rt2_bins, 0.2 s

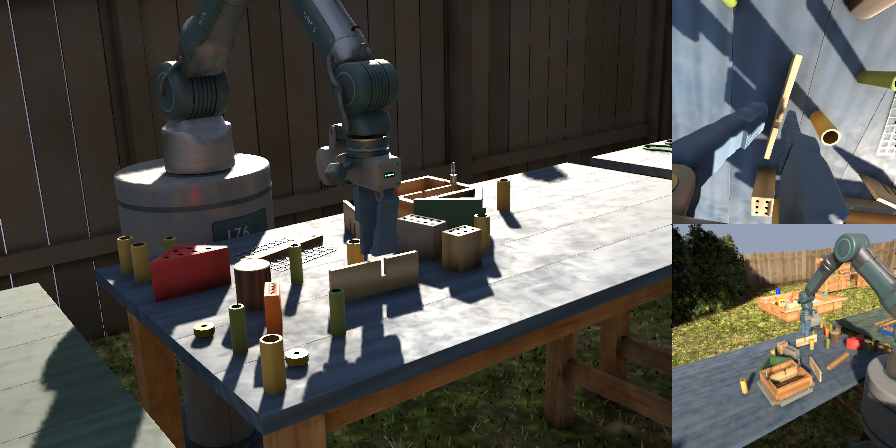R 626 -103 836, 0 0 -100, -95 31 0, 22. Base. Camera 1367 -916 1191, -68 68 -28, 71 70 -5

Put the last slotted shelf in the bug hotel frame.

0 128 128 114 128 128 128 193 128 128 128
